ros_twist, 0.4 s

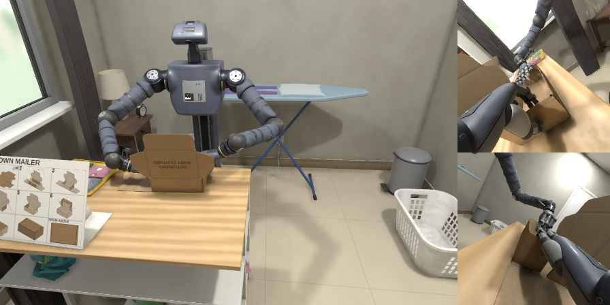R 497 -101 13, -14 54 -83, 1 84 54, 27, tips 47 106 74, 26 143 97, 4 153 102, -17 145 98, -40 123 85. L 497 105 57, 2 -31 -95, -4 95 -31, 33, tips 15 -22 124, 24 -70 125, 7 -70 124, -11 -45 66, -21 -40 56. Base. Camera 1597 387 745, -87 -13 -47, -13 99 -3

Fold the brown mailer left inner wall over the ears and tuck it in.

right_twist: {linear: {x: 0.000, y: 0.000, z: 0.000}, angular: {x: 0.00, y: 0.00, z: 0.00}}
right_gripper: {position: 0.030}
right_thumb: {thumb_x: 0.000, thumb_y: 0.000, thumb_z: 0.000}
right_index: {index_x: 0.000, index_y: 0.000, index_z: 0.000}
right_middle: {middle_x: 0.000, middle_y: 0.000, middle_z: 0.000}
right_ring: {ring_x: 0.000, ring_y: 0.000, ring_z: 0.000}
right_little: {little_x: 0.000, little_y: 0.000, little_z: 0.000}
left_twist: {linear: {x: -0.002, y: 0.013, z: -0.002}, angular: {x: -0.29, y: -0.02, z: 0.01}}
left_gripper: {position: 0.006}
left_thumb: {thumb_x: 0.001, thumb_y: -0.009, thumb_z: -0.002}
left_index: {index_x: -0.001, index_y: 0.016, index_z: -0.004}
left_middle: {middle_x: -0.002, middle_y: 0.014, middle_z: -0.003}
left_ring: {ring_x: -0.001, ring_y: -0.002, ring_z: -0.003}
left_little: {little_x: -0.001, little_y: -0.001, little_z: -0.003}
cmd_vel: {linear: {x: 0.000, y: 0.000}, angular: {z: 0.003}}
